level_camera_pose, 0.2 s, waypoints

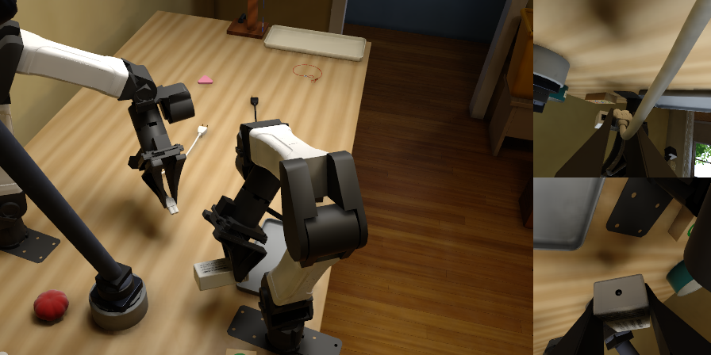R -15 744 619, -46 78 -41, 33 -28 -90, 45. L -159 740 784, 38 62 -69, 86 4 51, 19. Camera 833, 3 65 76, 100 -5 0
R496686405454578459533472410045 L460685446538562431586504551019

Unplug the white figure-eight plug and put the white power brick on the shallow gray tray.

R501687408450580469522477405035 L460685446538562431586504551009
